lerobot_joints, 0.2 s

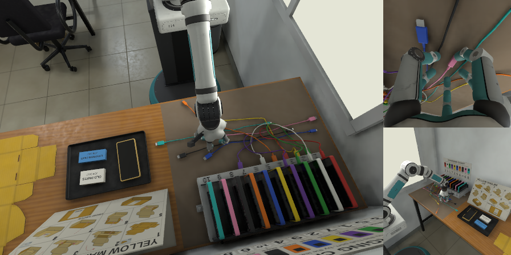R joints 1 47 86 10 47 -163, 673 28 841, 2 13 -99, -91 41 4, 55, tips 0 -35 146, 35 -10 145, 21 29 147, -21 29 147, -33 -11 147. Torso joints 654. Base. Camera 929 -98 1599, -38 6 -92, 20 98 -2
{"j1.pos": 0.6, "j2.pos": 46.5, "j3.pos": 86.0, "j4.pos": 10.5, "j5.pos": 47.0, "j6.pos": -163.3, "grip.pos": 35, "thumb_x.pos": 0.0, "thumb_y.pos": -35.3, "thumb_z.pos": 146.4, "index_x.pos": 34.7, "index_y.pos": -10.4, "index_z.pos": 145.5, "middle_x.pos": 20.8, "middle_y.pos": 28.6, "middle_z.pos": 146.7, "ring_x.pos": -20.7, "ring_y.pos": 28.8, "ring_z.pos": 146.7, "little_x.pos": -32.8, "little_y.pos": -11.1, "little_z.pos": 147.0, "t1.pos": 653.9, "forward.pos": 0.0, "left.pos": 0.0, "turn_left.pos": 0.0}

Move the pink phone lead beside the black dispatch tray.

{"j1.pos": 0.8, "j2.pos": 47.0, "j3.pos": 86.0, "j4.pos": 11.8, "j5.pos": 46.7, "j6.pos": -164.5, "grip.pos": 30, "thumb_x.pos": 0.0, "thumb_y.pos": -30.2, "thumb_z.pos": 146.4, "index_x.pos": 36.7, "index_y.pos": -11.4, "index_z.pos": 146.5, "middle_x.pos": 17.8, "middle_y.pos": 24.6, "middle_z.pos": 146.7, "ring_x.pos": -17.7, "ring_y.pos": 24.8, "ring_z.pos": 146.7, "little_x.pos": -26.8, "little_y.pos": -9.1, "little_z.pos": 147.0, "t1.pos": 653.5, "forward.pos": 0.0, "left.pos": 0.0, "turn_left.pos": 0.0}
